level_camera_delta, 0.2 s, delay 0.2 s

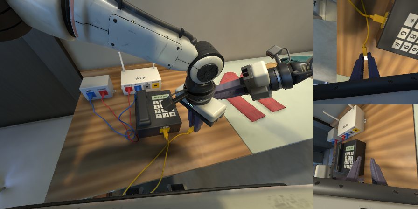R 200 297 295, -69 67 29, 71 71 5, 29. L 141 358 196, 22 98 1, -55 11 82, 12. Base. Head -4 50. Camera 424, 0 77 64, 100 0 0

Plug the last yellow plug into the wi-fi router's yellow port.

R499500464 L508480540477437463488
